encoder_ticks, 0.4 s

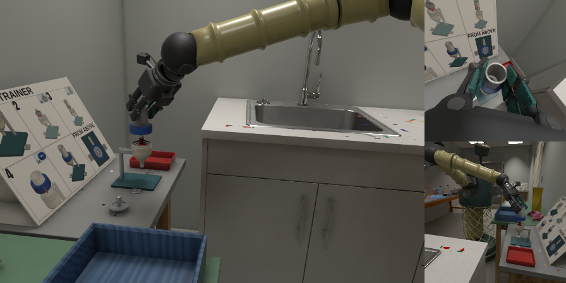R joints 128 53 45 109 -124 -50 -99, 875 -355 218, 75 -12 -66, -16 -99 0, 38. Torso joints 580. Camera 215 171 404, 59 -74 -31, -77 -63 4
3506,2647,2555,3284,633,1475,920,38,580

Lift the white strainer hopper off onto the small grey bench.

3509,2638,2557,3288,636,1473,924,30,580
